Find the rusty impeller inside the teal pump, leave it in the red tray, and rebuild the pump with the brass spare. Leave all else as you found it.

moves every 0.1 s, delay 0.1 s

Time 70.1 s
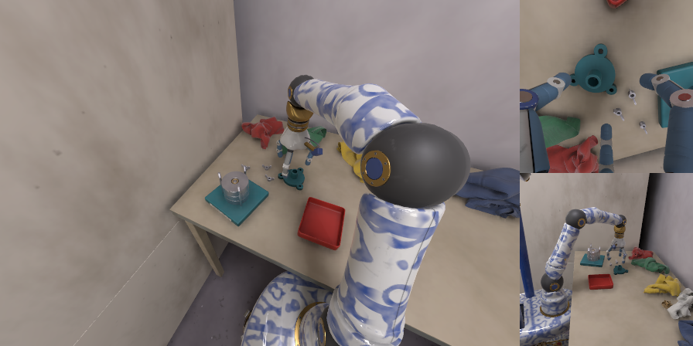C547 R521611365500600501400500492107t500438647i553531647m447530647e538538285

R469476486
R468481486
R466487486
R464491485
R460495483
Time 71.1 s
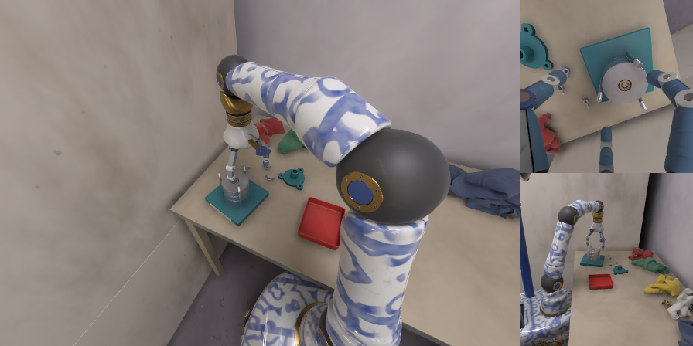C547 R482600349501600500400501492112t500436647i556532646m445532647e528537282

R490503495
hold
hold
hold
R500508500t500504500i497498500m502499500
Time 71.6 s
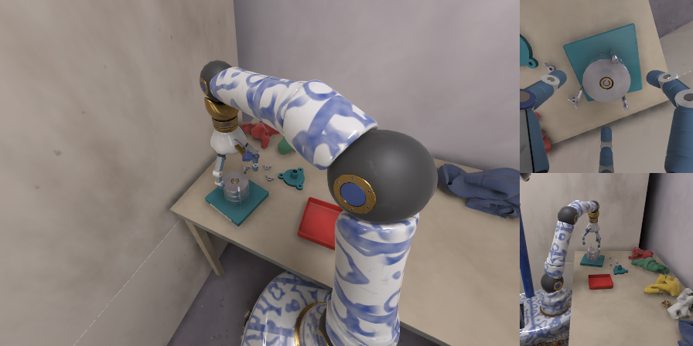C547 R478601347500600500400500492112t500436647i556532646m445532647e527537282

R500517501t500506500i495497500m504498500
R500526501
R500530500i495497500m504498500
R500526500i495497500m504498500
R500518500t500501500i495497500m504498500
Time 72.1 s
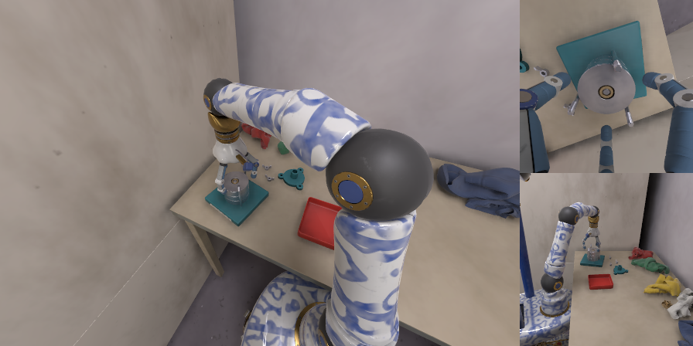C547 R477613347500600500400500492101t500441647i550529646m449529647e527538284

R500509500t500502500i495497500m504498500
Rt500503500i495497500m504497500
Rt500504500i495497500m504497500
Rt500504500i496497500m504497500
Rt500504500i496497500m504498500
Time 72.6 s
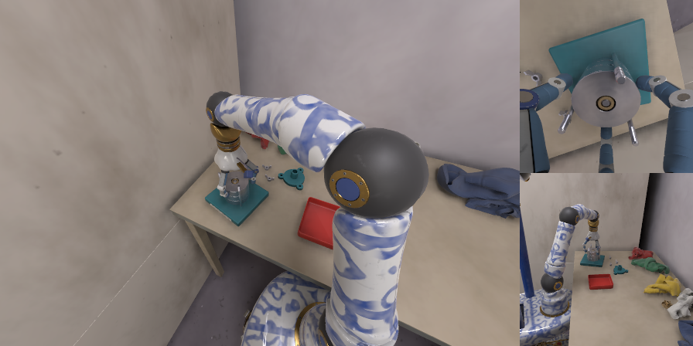C547 R477616347500600500400500492089t500445647i543525646m455526647e527538284

Rt500503500i500500501m504498500
Rt500504500i500501500m504498500
Rt500505500i501501500m504498500
Rt500503500i496498500
Rt500509499i487492498m512493498
Rt500515497i479488495m520488495
Rt500518497i478487494m522486494
R501498500i479488495
R501491500
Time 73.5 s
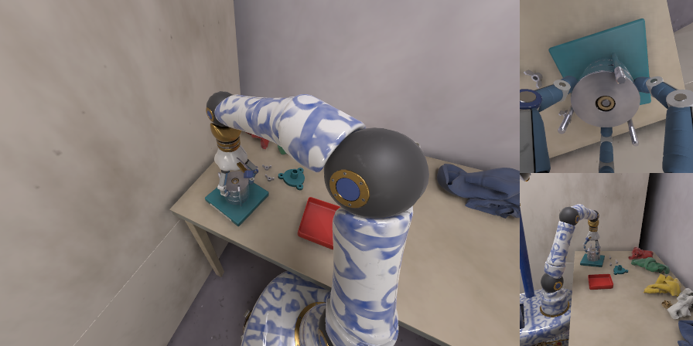C547 R477616347500600500400500492079t500450646i540524646m460523646e527538284

R500482500
R500476500
R500474500
R501473500
R503474499
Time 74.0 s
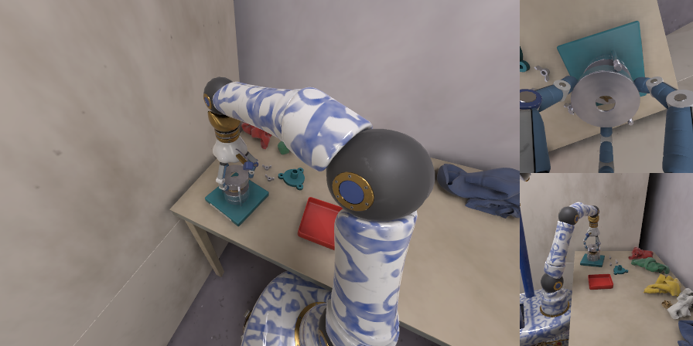C547 R478606347500600500400500492079t500450646i540524646m460523646e527537283

R512480498
R523487497
R539493495
R551497494
R553500493
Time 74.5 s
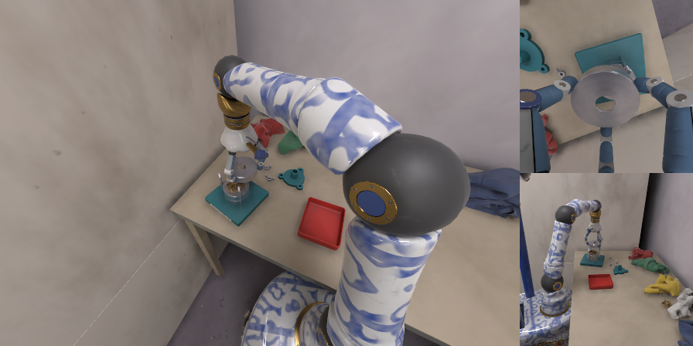C547 R490599346500600500400500492079t500450646i540524646m460523646e532534273

R548503493
R540506494
R533509495
R526514497
R521519498
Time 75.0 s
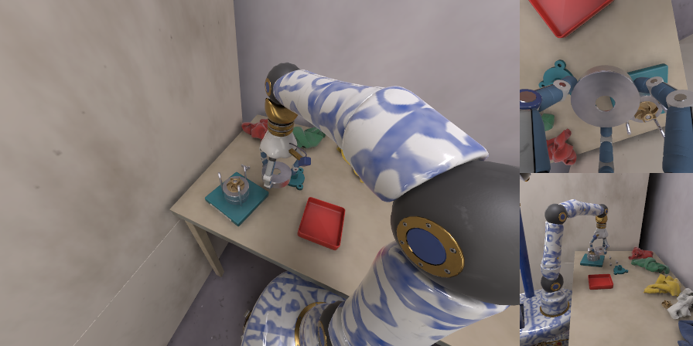C547 R512602342499600500400499492079t500450646i540524646m460523646e535532264

R514525498
R509530499
R505538499
R502544500
R500542500
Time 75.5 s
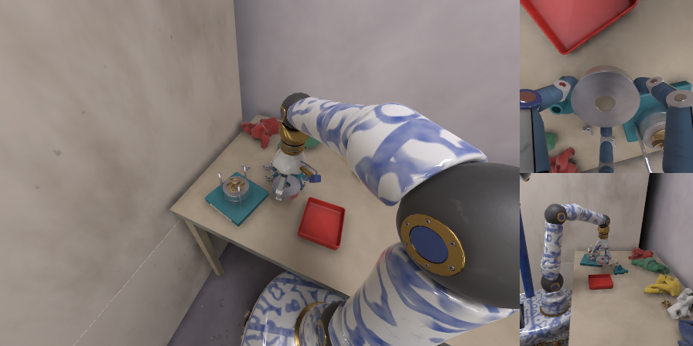C547 R518619341500600500400500492079t500450646i540524646m460523646e536532267

R499535500
R499524499
R500513499
R500505500
hold
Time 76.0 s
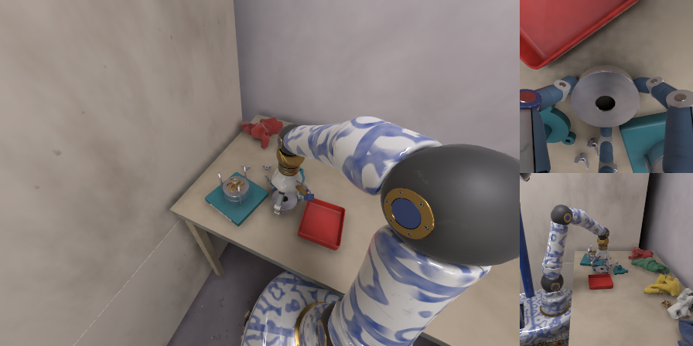C547 R517634341500600500400500492079t500450646i540524646m460523646e536533271

Ri480487495m521486494
hold
R501501499t500513499i485490497m516489497
Rt500504500i495497500m505496500
Rt500499500i500501500m500501500
R500501500t500499500i501501500m499501500
Rt500499500i502501500m499501500
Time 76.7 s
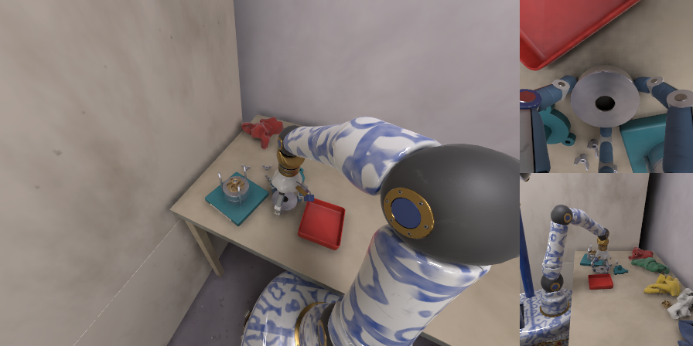C547 R517634341500600500400500492083t500448646i542525646m458524647e536533271

R500500500t500498500i502501500m498501500
R500497500t500496500i505503500m495503500
R500491500i504502500
R500482500t500499500
R500469500t500501500
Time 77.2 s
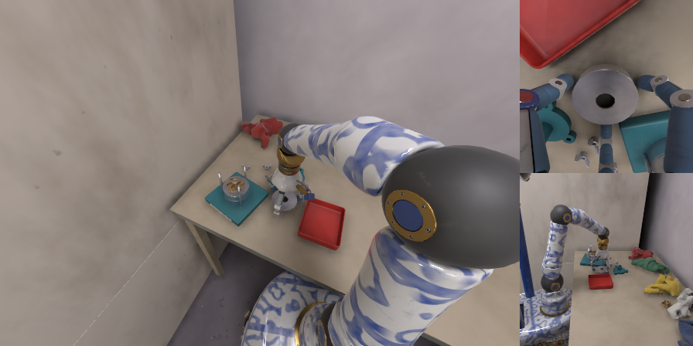C547 R517630341500600500400500492092t500445647i546527646m454527647e536533270

R500459500
R499457500
R498460501
R494466501499500500500
R489472501
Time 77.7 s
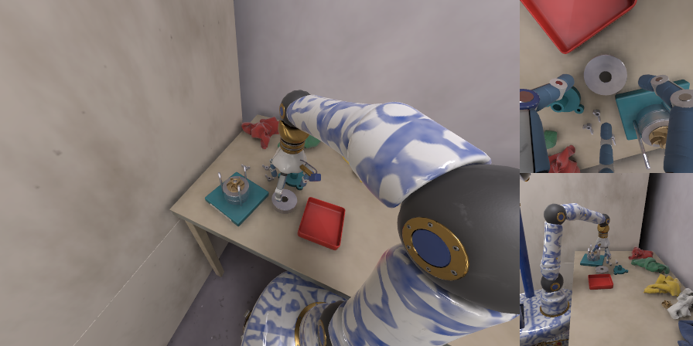C547 R516610342500600500400500492092t500446647i546527646m453527647e536532264

R484479502
R480483503
R474488504
R468493505
R459497506
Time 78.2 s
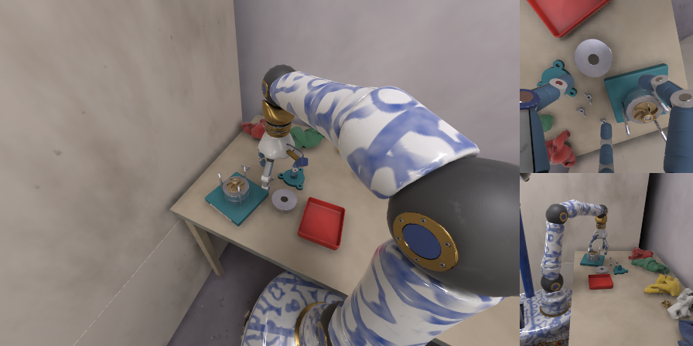C547 R504601343500600500400500492092t500446647i546527646m453527647e534533268

R452499506
R450500506
R454500506
R464499505
R476500503
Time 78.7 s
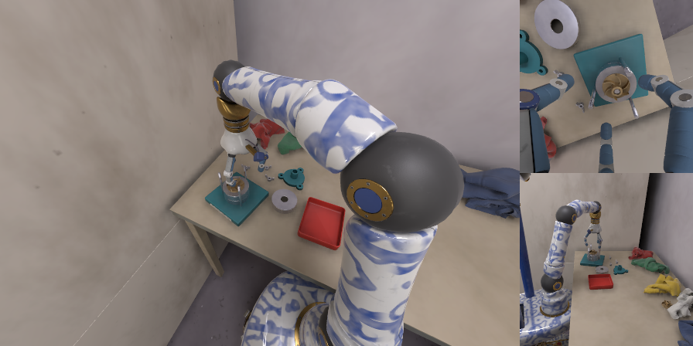C547 R481601347501600499400501492092t500446647i546527646m453527647e528537281

R488500501
hold
R500499500
hold
R500500500t500503500i498498500m503499500
R500502500500500501500t500508500i493495500m507496500
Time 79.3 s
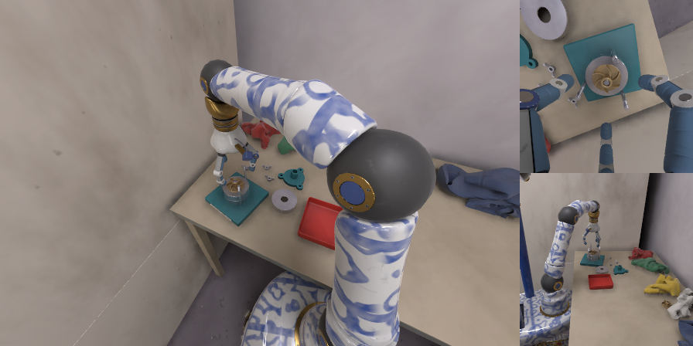C547 R478601347500600500400500492092t500446647i546527646m453527647e527537283

R500504500t500512500i490494500m511494500
R501505500500499500500t500512500i489494500m510494500
R500506500500498500500t500512500i490494500m510494500
R500506500500498500500t500512500i490494500m510494500
R500506500500498500500t500512500i490494500m510494500
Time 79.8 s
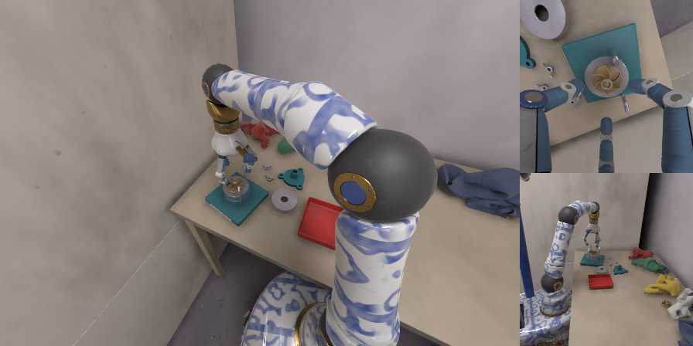C547 R478604347500600500400499491061t500462647i533519647m466519647e527537283

R500505500t500512500i490494500m510494500
R500505500500498500500t500510500i490494500m510494500
R500506500t500504498i495497498m505497498
R500506500500498500500t500502500i499499500m501499500
R500505500i499500500m501499500
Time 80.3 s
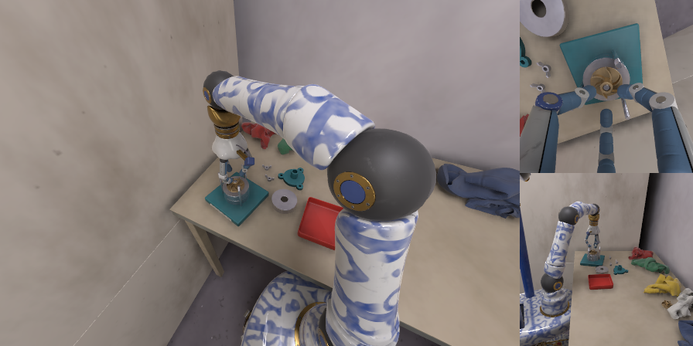C547 R478607347500600500401500488032t500477646i521512646m479512646e527537283

R501505500500499500500t500507498i492495497m509495497
R501506500500499500500t500501500i499500500m501500500
R500506500t500502499i498499499m502499499
R500505500t500506498i493496497m507496497
R500505500t500500501i499500500m501500500
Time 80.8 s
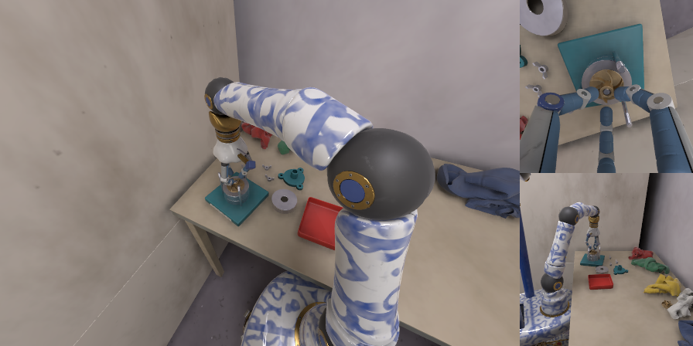C547 R478610347500600500401500486025t500480645i518510645m482510645e527538283

R500505500t500505498i493496497m507496497
R500506500t500495502i505503503m495503503
R500506500
R500506500
R500505500
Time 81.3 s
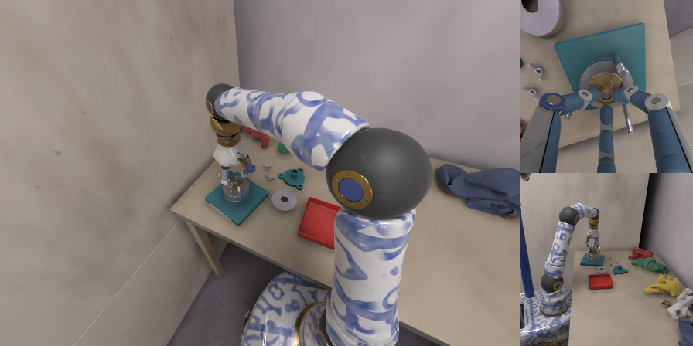C547 R478613347500600500401500486025t500479646i517510646m483510646e527538284

R500505500
hold
hold
hold
Rt500505500i496498500m504498500
hold
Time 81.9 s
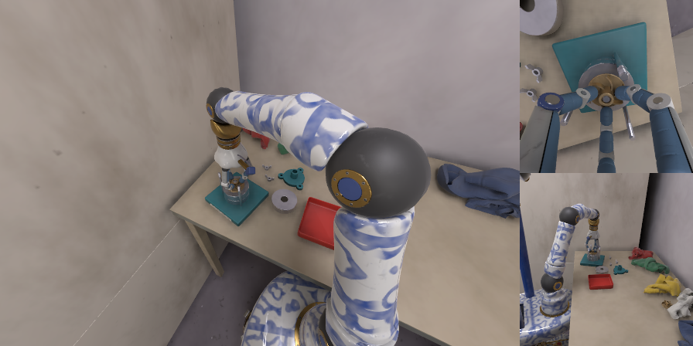C547 R477614347500600500401500486026t500479646i518511646m482511647e527538284

R500501500500501500500m504497500
Rt500502500i496498500m504497500
Rt500499500i501500500m504497500
Ri501500500m504498500
Rt500504499i496497498m504498498
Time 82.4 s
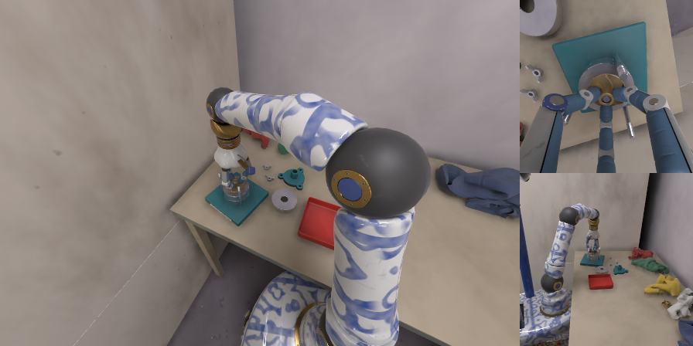C547 R477614347500600500401500487019t500481647i516509647m487507647e527538284

Rt500510496i489494495m509495495
Rt500514494i483491491m514492491
Ri483490491m515492491
R500500499i484490491
R500493500
R500485500t500512494
R501477500
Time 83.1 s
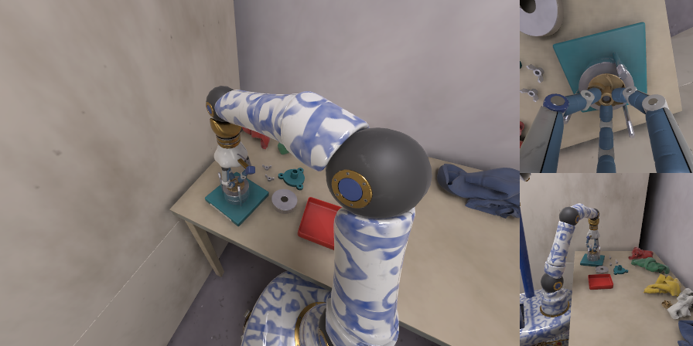C547 R478611347500600500401500487015t500484646i514508646m488507646e527538284

R501473499
R503469499
R505468499
R509471499
R514476499
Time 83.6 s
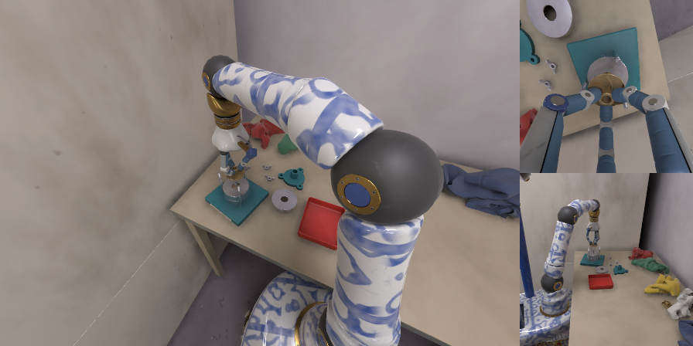C547 R480596347500600500401499487015t500484646i514508646m488507646e528537281

R520482498
R524487497
R528494496
R531500496
R532506496
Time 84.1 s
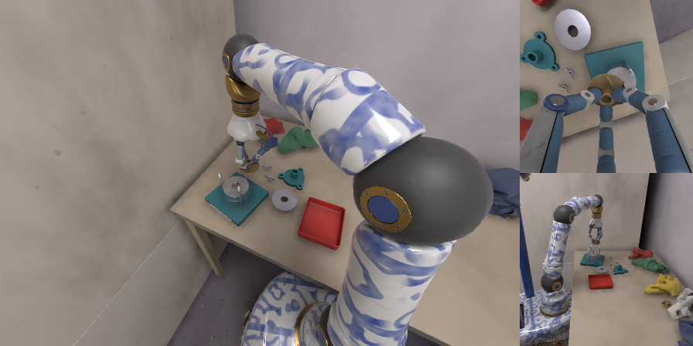C547 R493591345499600500401499487015t500484646i514508646m488507646e532534274

R531511496
R529518496
R527524497
R524530497
R523535497
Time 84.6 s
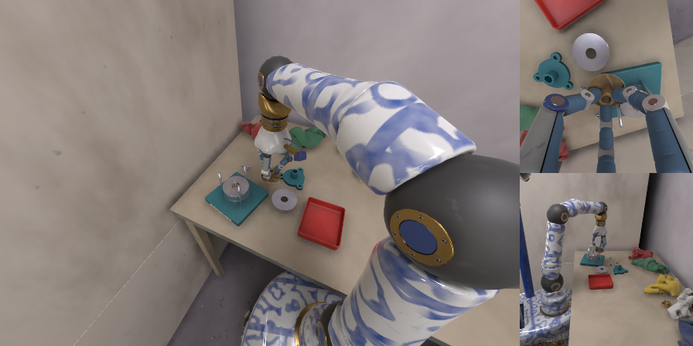C547 R508602343499600500401499487015t500484646i514508646m488507646e535532267

R523541497
R522544497
R516540498
R509531499
R504520499
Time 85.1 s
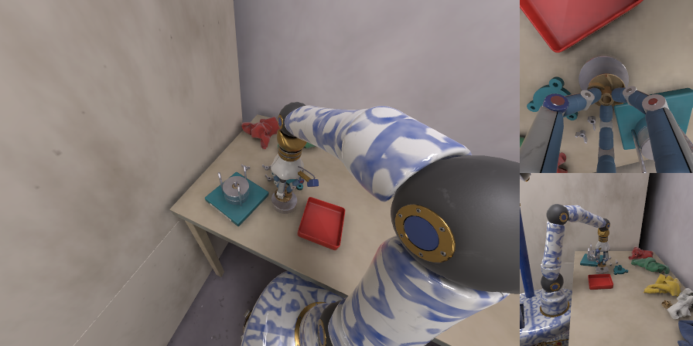C547 R517623342499600500401499487015t500484646i514508646m488507646e536532268

R501511499
R500505500
hold
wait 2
R500501500500499500500t500506497i492495496m507496496
Rt500501500i499500500m501500500
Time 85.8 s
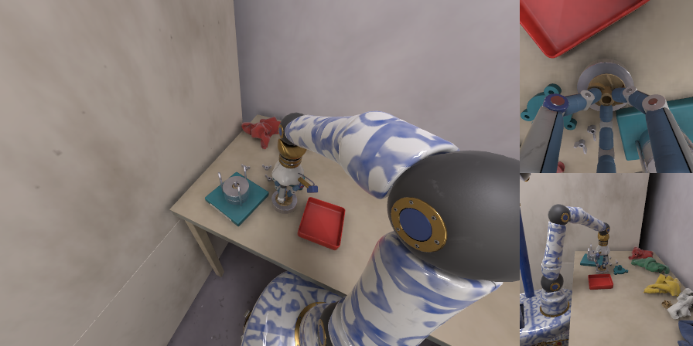C547 R517626342500600500401500487015t500484646i514508646m488507646e536533269

R500500500t500499500i501500500m499500500
Rt500498500i502501500m499501500
Rt500498500i502501500m498501500
R500498500t500497500i502501500m498501500
R500491500t500490500i508504500m490506500
R500482500t500485500i512507500m486508500
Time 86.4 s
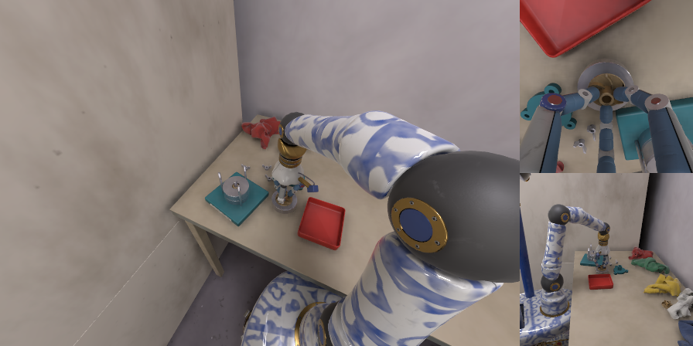C547 R517624342500600500401499486025t500478646i518511646m484509646e536533268

R500471499500501500500t500483500i516509500m483510500
R499464500t500483500i516509500m483510500
R495464501500501500500t500483500i517509500m484510500
R491470501500501500500t500482500i516509500m484510500
R486476501500501500500t500482500i517509500m484509500
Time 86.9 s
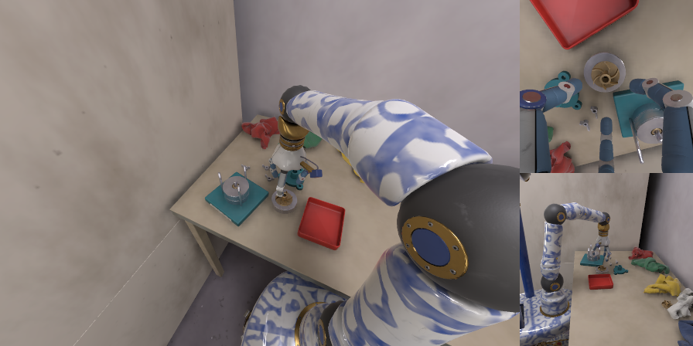C547 R515608342499600500401500487080t500451647i541524647m459524647e536532264

R481481502500501500500t500482500i516510500m483509500
R475487504499502500500i512507500m487507500
R470491504
R461495505500502500500
R453498506
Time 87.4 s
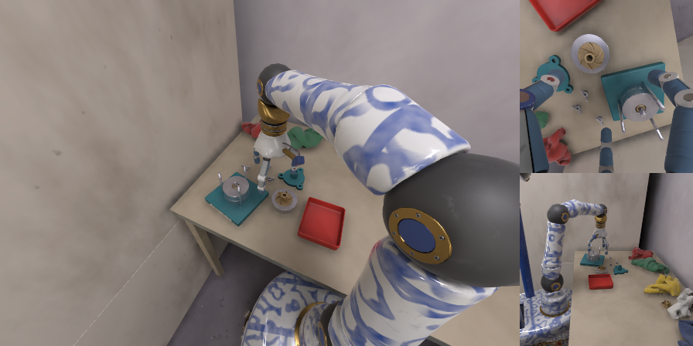C547 R501601344500600500400500490118t500433647i558533647m442533647e534533270

R449500507500502501500
R450500506
R460499505
R473500503
R488500501501501501500
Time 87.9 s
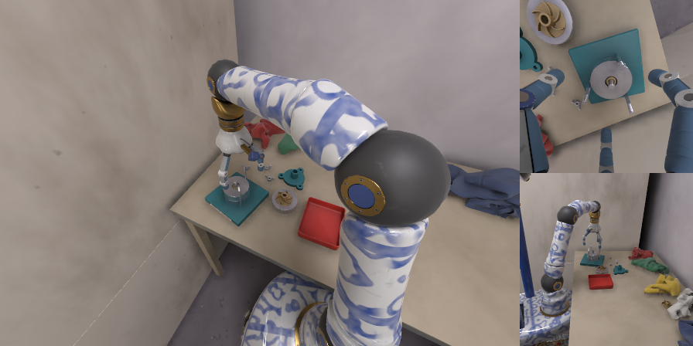C547 R479601347500600499400500492118t500433647i558534647m442533647e528537282

R496500500
R500499500
hold
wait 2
R500507500t500507500i496498500m504498500
R500515500
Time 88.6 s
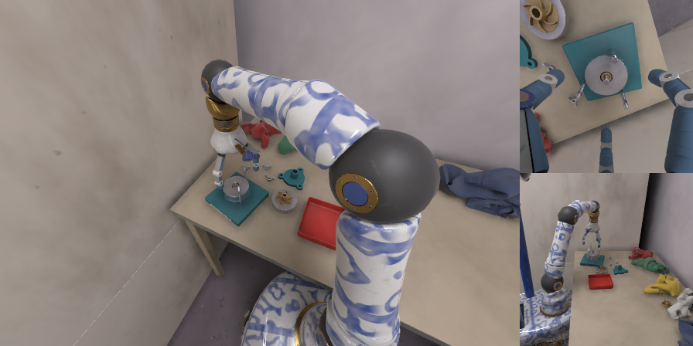C547 R478601347499600500400499493118t500433647i558534647m442533647e528537282

R500525500i496498500m504498500
R501532500t500501500i496497500m504498500
R500534501i496497500m504498500
R500532501t500501500i496497500m504498500
R500524500t500502500i496498500m504498500
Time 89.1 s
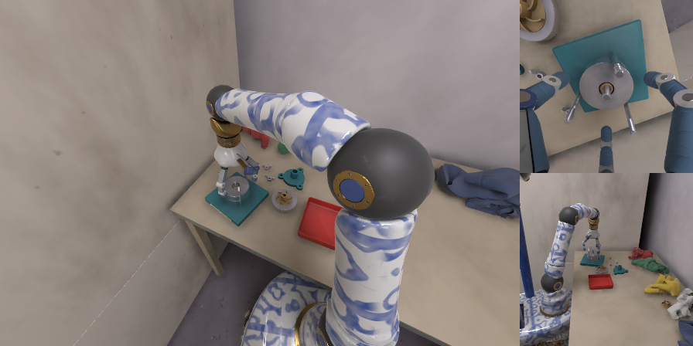C547 R477616347499600500400499493104t500439647i552530647m448530647e527538285

R501515499t500503500i496498500m504498500
R500507499500499500500t500503500i496498500m504498500
Rt500503500i496498500m504497500
Rt500503500i496498500m504497500
Rt500503500i496498500m504497500
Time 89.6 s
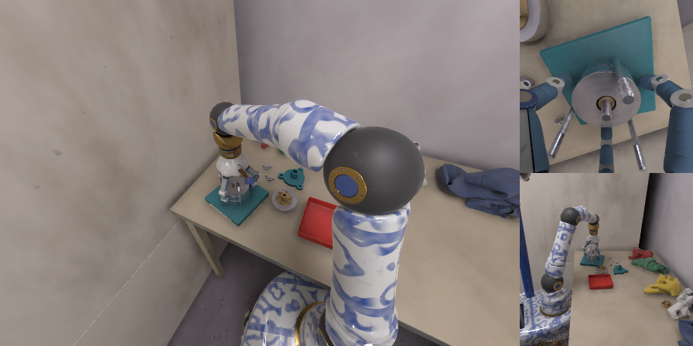C547 R478622347499600500400499492093t500444647i546527647m454527647e527538286

Rt500503500i496497500m504498500
Rt500503500i496497500m504498500
Rt500504500i496497500m504498500
Rt500505500i500501500m504498500
Rt500505500i500501500m501500500
Rt500503500i496498500m504498500
Rt500509499i486491498m512493498
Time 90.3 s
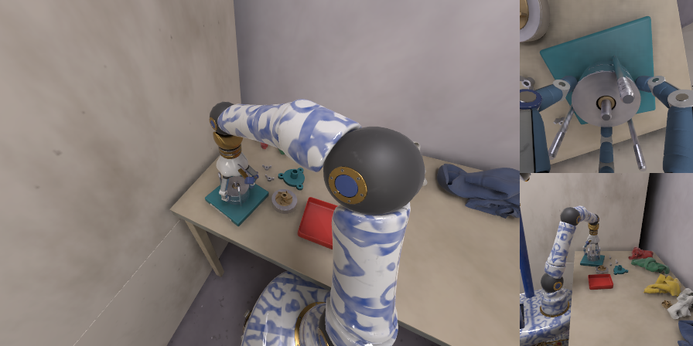C547 R478622347499600500400499492080t500450647i541524647m460523647e527538286

Rt500515498i478487495m521488495
Rt500517497i476486494m523487494
Rt500517497i477487494
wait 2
R500491500
R500482500
R501476500500500499500
R501473500
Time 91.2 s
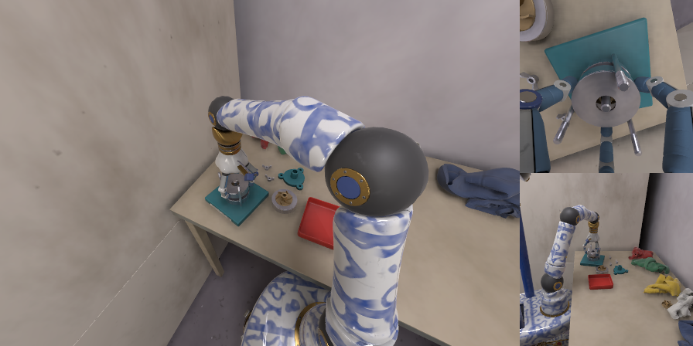C547 R478616347500600500400500492079t500451646i541524646m460523646e527538284

R500473500
R500473500
R500474500
R501475499
R506480493
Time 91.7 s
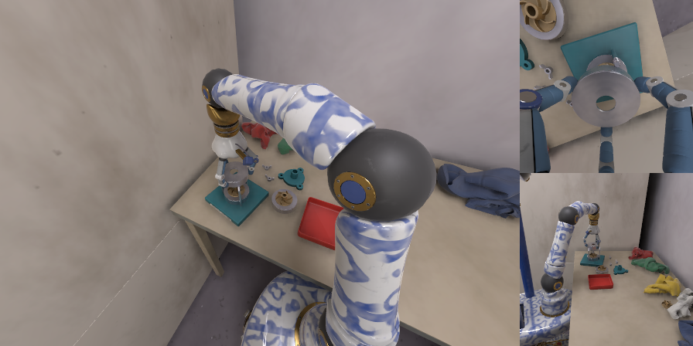C547 R478603347500600500400500492079t500451646i541524646m460523646e527537283

R514485486
R526491474
R534496466
R537500463
R535502465
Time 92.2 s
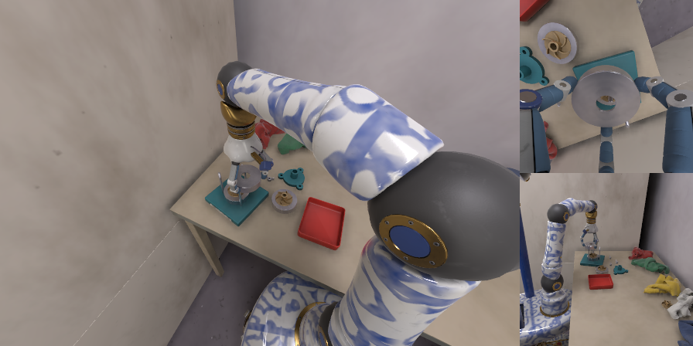C547 R491599333500600500400500492079t500451646i541524646m460523646e533532263

R530506470
R524510476
R519515482
R515519486
R510525489
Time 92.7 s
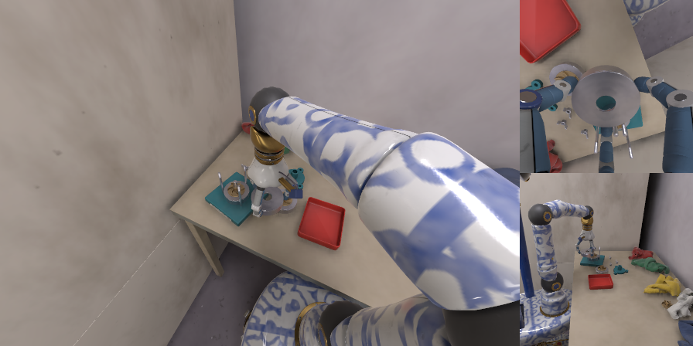C547 R503606321500600500400500492079t500451646i541524646m460523646e535531247

R506530493
R503538497
R501544500
R500542500
R500534500
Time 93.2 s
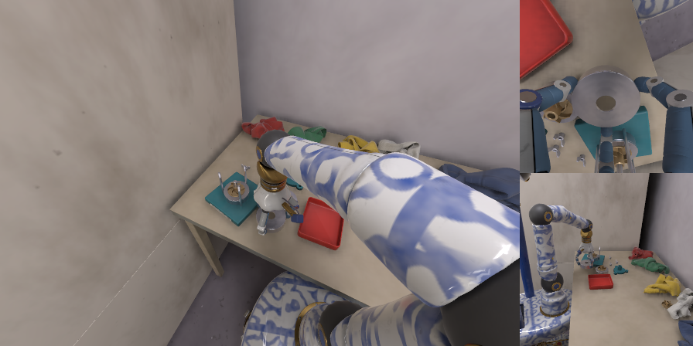C547 R505627319500600500400500492079t500451646i541524646m460523646e534531251

R500523499
R500514500
hold
R500500500
hold
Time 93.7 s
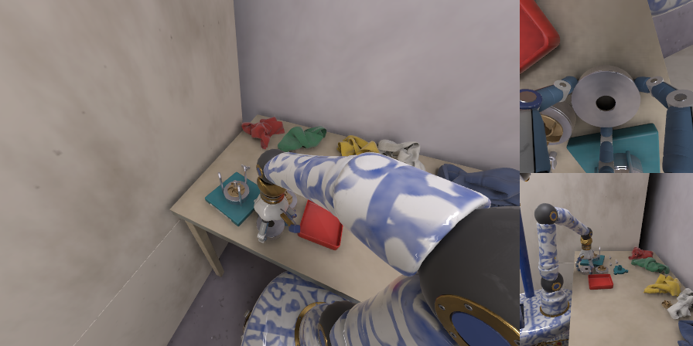C547 R505634319500600500400500492080t500450646i541524646m460523646e534531255

hold
R500501500t500509499i489493498m511494498
Rt500499500i500500501m500500501
Ri501500500m499500500
R500500500t500499500i501501500m499501500
Rt500499500i501501500m499501500
R500498500t500498500i502501500m498501500
R500491500t500495500i504502500m495503500
R500482500t500497500
R500469500t500499500
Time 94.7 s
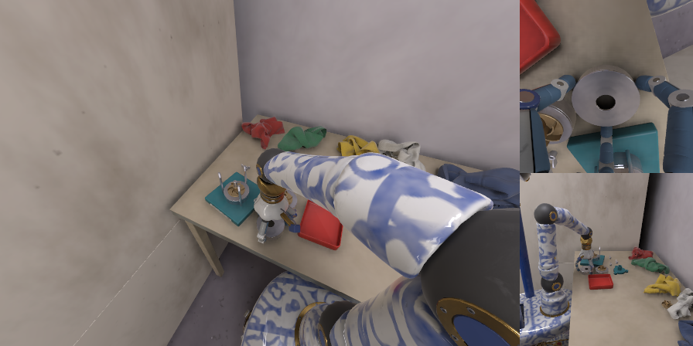C547 R505631319500600500400500492090t500445646i545526647m456526647e534531252

R500460500
R500458500
R499461501
R496467504
R493472507
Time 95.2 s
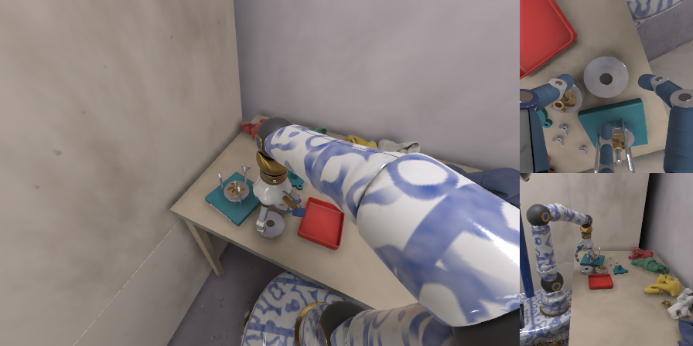C547 R504611320500600500400500492093t500445646i547527647m453527647e535531246

R489478511
R486483515
R483488519
R479492522
R472496528
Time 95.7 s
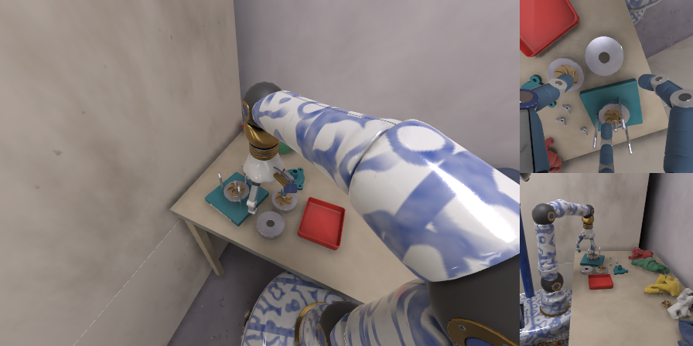C547 R497602327500600500400500492093t500445646i547527647m453527647e534531257

R467499533
R466500535501501501500
R468500532
R475500525
R482500517
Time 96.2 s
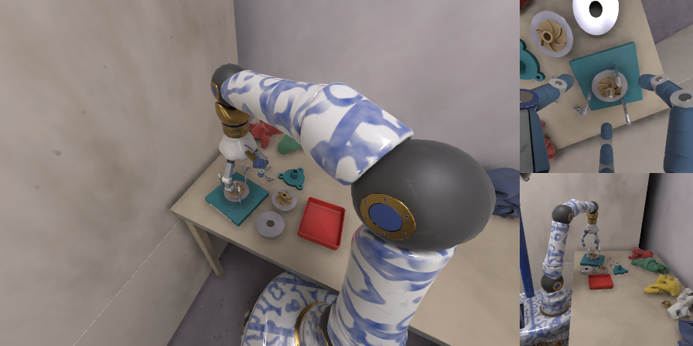C547 R481601344500600500400500493093t500445646i547527647m453527647e529536280

R491500508
hold
hold
hold
hold
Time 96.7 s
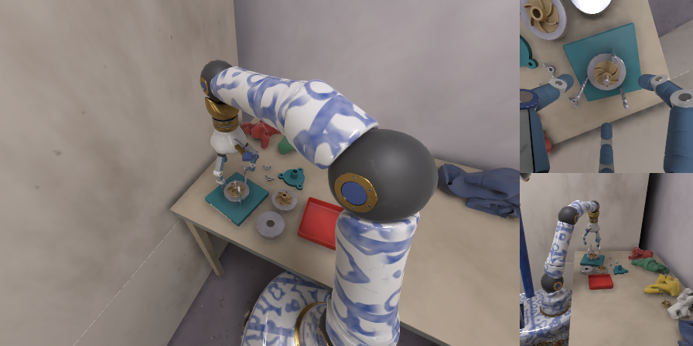C547 R478601347500600500400500493093t500445646i547527647m453527647e527537282

R501503500t500504500i498499500m502498500
R500506500500499500500t500509500i493496500m507496500
R500507500t500512500i490494500m510494500
R500507500500499500500t500512500i490494500m510494500
R500507500500499500500t500512500i490494500m510494500
